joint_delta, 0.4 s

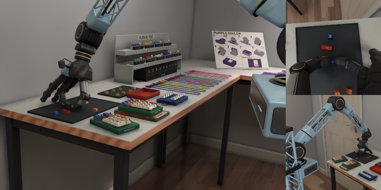R joints 18 48 0 92 33 43 -19, 794 -129 9, 14 35 -93, 92 -39 -1, 11, tips 0 -19 158, 30 112 167, 0 15 160, -30 124 158. Torso joints 455. Camera 285 900 340, 21 -95 -24, -97 -23 4

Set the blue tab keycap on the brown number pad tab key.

R499493497495496520511489t500501499i500500500m500497499r500489508
